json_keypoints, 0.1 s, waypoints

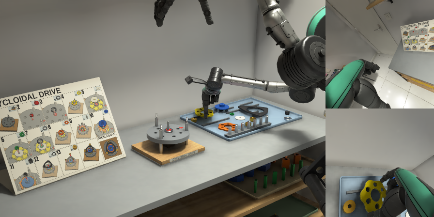R 392 -634 842, 6 -12 -99, -5 -99 11, 55, tips 15 -2 124, 15 93 126, 7 44 67, -10 41 60, -21 40 54. L 540 188 1366, 0 1 -100, -100 0 0, 96, tips 15 12 123, 21 -106 124, 4 -106 125, -13 -107 122, -28 -104 102. Base. Camera 624 1385 1572, -2 -94 -34, -100 3 0
{"right": {"points": [383.8, -619.9, 961.2, 393.4, -596.9, 838.0, 389.6, -671.2, 846.6], "thumb": [14.7, -1.7, 124.2], "index": [15.1, 92.8, 125.6], "middle": [6.5, 43.6, 66.9], "ring": [-9.7, 41.4, 60.0], "little": [-21.1, 40.1, 54.1]}, "left": {"points": [540.3, 187.0, 1485.6, 482.2, 187.6, 1365.6, 598.2, 187.6, 1365.5], "thumb": [15.1, 12.0, 123.1], "index": [21.1, -105.7, 124.2], "middle": [4.0, -106.2, 125.3], "ring": [-12.5, -106.9, 121.5], "little": [-28.1, -104.4, 102.2]}, "base": [0.0, 0.0, 0.000]}

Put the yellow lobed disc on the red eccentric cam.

{"right": {"points": [385.5, -616.6, 971.3, 394.8, -599.0, 849.1, 392.0, -659.6, 855.3], "thumb": [14.8, 5.8, 124.9], "index": [15.3, 85.7, 126.3], "middle": [6.5, 43.6, 67.4], "ring": [-9.8, 40.6, 60.5], "little": [-20.7, 40.1, 53.9]}, "left": {"points": [540.3, 188.0, 1485.8, 482.2, 188.0, 1365.8, 598.2, 188.0, 1365.8]}, "base": [0.1, -0.2, 0.001]}
